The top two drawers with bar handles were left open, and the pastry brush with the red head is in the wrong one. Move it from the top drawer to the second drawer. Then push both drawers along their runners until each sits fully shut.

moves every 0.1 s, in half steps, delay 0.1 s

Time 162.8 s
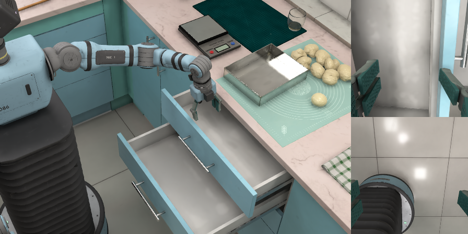C547 R375869432500600500415500447120e345831481 L533833569514599504414514450080e478792600

L500522503500502500460
L499524501500502500460
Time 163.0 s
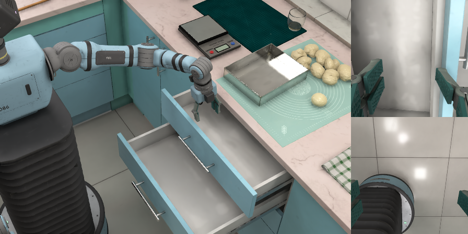C547 R375869432500600500415500447120e345831481 L533835569513599504414513450063e478792600

L496526499500500500460
L493526499501500501476
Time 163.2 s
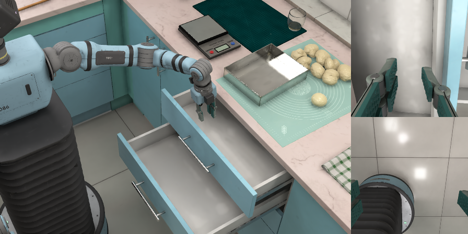C547 R375869432500600500415500447120e345831481 L533838569513599504414513451024e477793601

L490522496
L484518493
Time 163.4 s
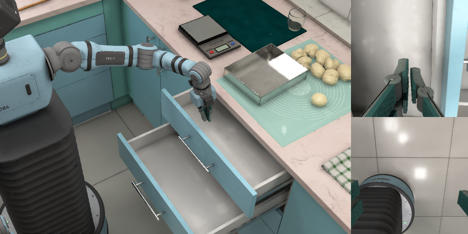C547 R375869432500600500415500447120e345831481 L532840569513599504414513451000e477794601

L479512487
L475504486501502501500
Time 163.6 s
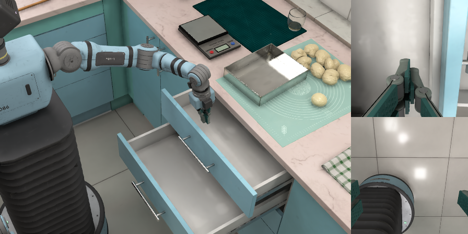C547 R375869432500600500415500447120e345831481 L531842568513599505414513451000e476794602

L472500483
L472500483
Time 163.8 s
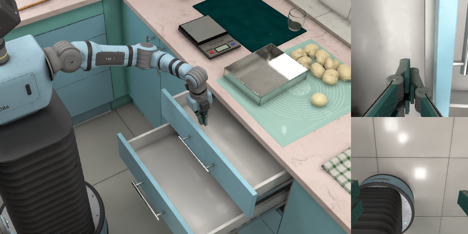C547 R375869432500600500415500447120e345831481 L529843567513599505414514451000e476794603

L469500483500500503500
L467500482
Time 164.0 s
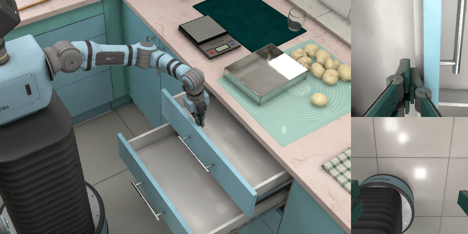C547 R375869432500600500415500447120e345831481 L526843565513599506414514452000e476794604

R497500500 L463500480
L462500479499502501500
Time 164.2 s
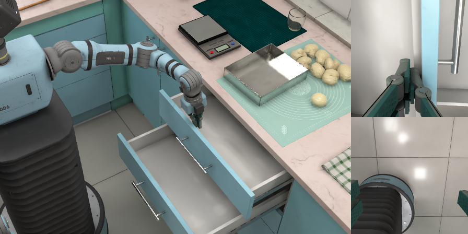C547 R375869433500600500415500447120e345831481 L523843563512599506413513452000e476794604

L460500477497502503500
L462500479
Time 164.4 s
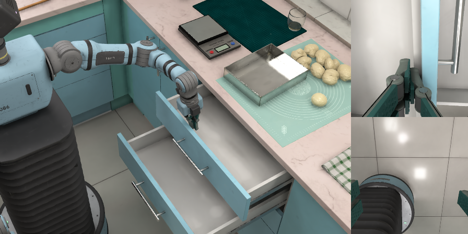C547 R375869432500600500415500447120e345831481 L519843561512599505413513452000e475793605

L460498477
L459498476499502501500
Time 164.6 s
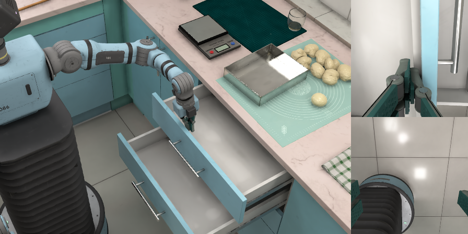C547 R375869433500600500415500447120e345831481 L516843559511599505413512452000e475793606

L458500475497502500500
L456500473496502499500
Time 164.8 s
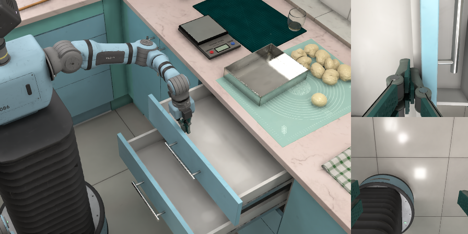C547 R375869433500600500415500447120e345831481 L512843557511599504413512453000e475793606

L455500472494502500500
L455500472494502500500
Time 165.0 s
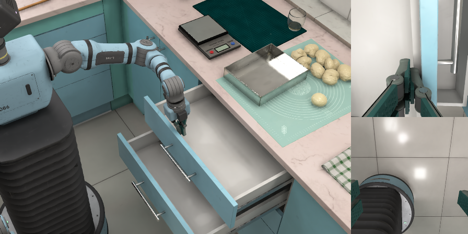C547 R375869433500600500415500447120e345831481 L508843554512599503413512453000e475794606

L453500470494502500500
L450500470494502500500
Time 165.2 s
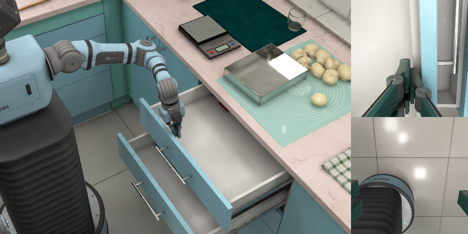C547 R375869433500600500415500447120e345831481 L503843551512599501412512453000e475794606

L449500469492502500500
L448500468490502499500
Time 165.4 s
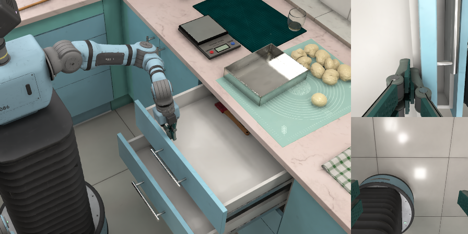C547 R375869433500600500415500447120e345831481 L499843548513599499412511454000e474796605

L446500466490502499500
L443500463489502500500
